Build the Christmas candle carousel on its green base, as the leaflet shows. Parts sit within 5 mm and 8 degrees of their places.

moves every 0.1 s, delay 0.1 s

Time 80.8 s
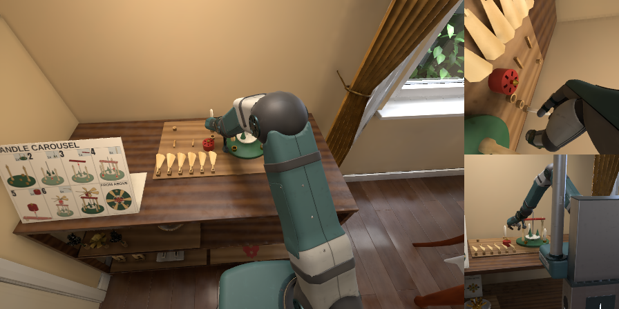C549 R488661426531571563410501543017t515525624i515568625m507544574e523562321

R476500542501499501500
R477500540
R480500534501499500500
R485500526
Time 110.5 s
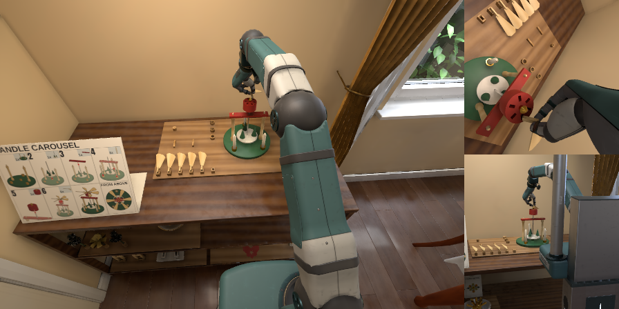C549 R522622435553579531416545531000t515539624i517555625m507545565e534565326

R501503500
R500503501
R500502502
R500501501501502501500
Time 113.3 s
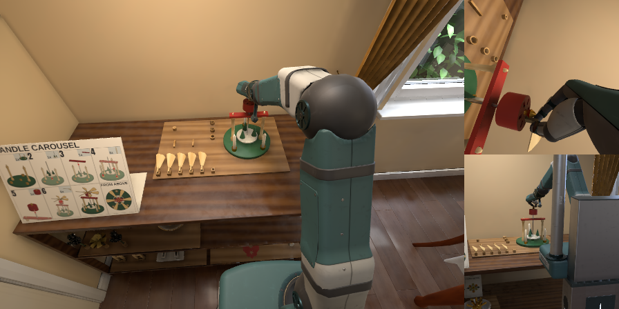C549 R524623432542565564421491561000t515539624i517555625m507545565e539546307

R499501498498501501500
R500501498496502503500
R500500500493504505500
R501498501490506507500
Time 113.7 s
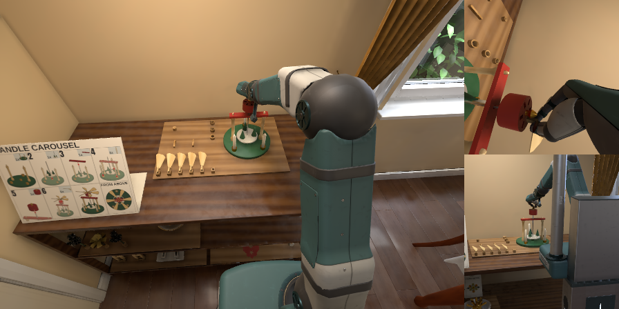C549 R523624431541569560423491563000t515539624i517555625m507545565e539546307

R502498501489508509500
R502498501489509510500
R502498502489510510500
R502498502489510510500
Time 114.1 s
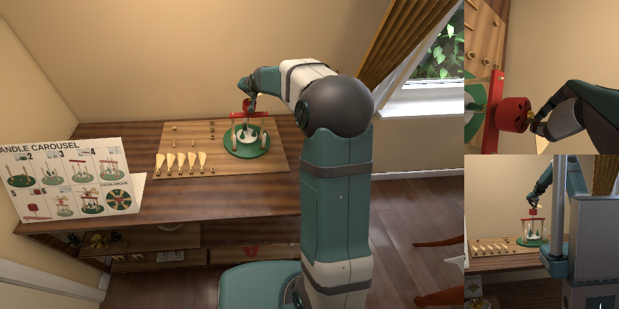C549 R524624431537583543432493573000t515539624i517555625m507545565e539547309

R503499501490511510500
R503499500491512510500
R503500500491512510500
R503501500492513510500
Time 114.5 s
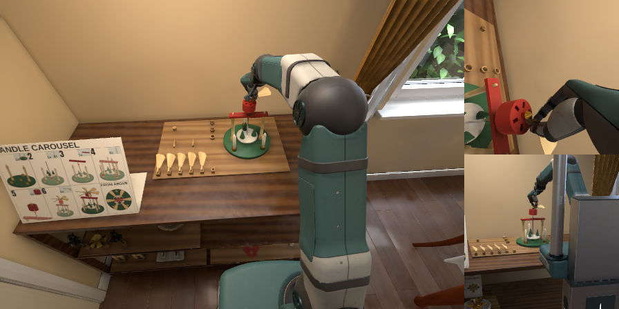C549 R525624431529593524446495584000t515539624i517555625m507545565e539549312

R503501500493513510500
R503501500494513510500
R503502499495514510500
R503502499495514510500
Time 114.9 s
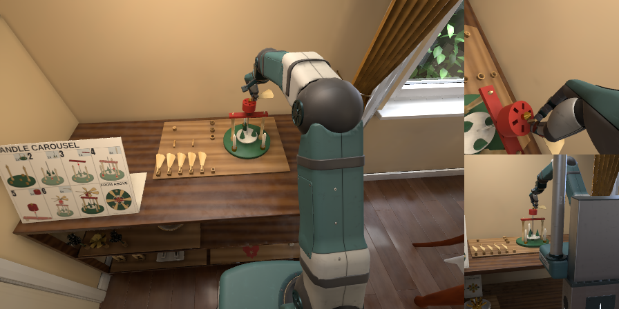C549 R525624430517598509465497594000t515539624i517555625m507545565e540552314

R503502498496515510500
R503502499497515510500
R503501498497515510500
R502501498498514510500
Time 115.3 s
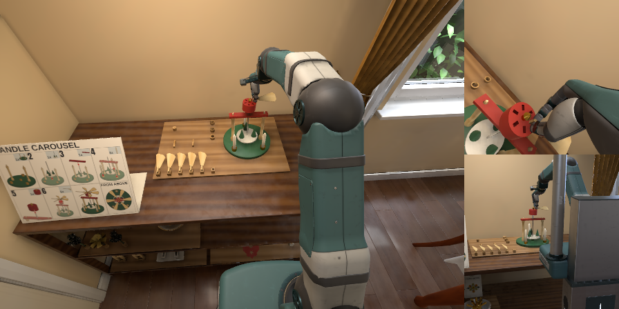C549 R526625429502600501487499599000t515539624i517555625m507545565e541552315

R502501498499514510500
R502501497499513509500
R502501497499512508500
R502500498500511508500
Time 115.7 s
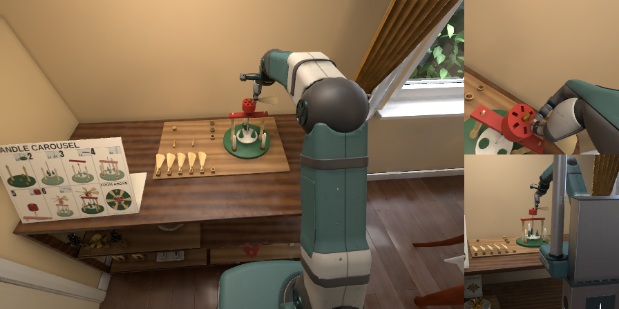C549 R526626428488599500507501600000t515539624i517555625m507545565e541551314

R501501498500510507500
R501501498500508506500
R501500498500507505500
R501500498501506504500
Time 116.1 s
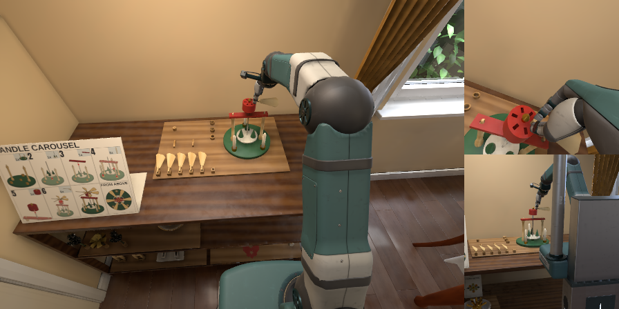C549 R526626427478598502521502598000t515539624i517555625m507545565e542550313

R501501499501505503500
R500501499500504503500
hold
R500500500
